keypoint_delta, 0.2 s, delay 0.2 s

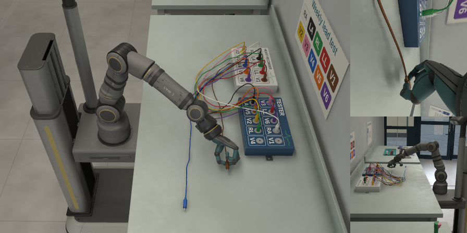R 170 1041 764, -2 77 -64, 100 0 -3, 2, tips 15 28 90, 16 49 92, 6 37 54. Base. Camera 1917, -1 72 69, 100 1 0

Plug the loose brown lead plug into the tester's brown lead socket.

R527436480520543575510539570t501503499i500497498m500501498 B500500500
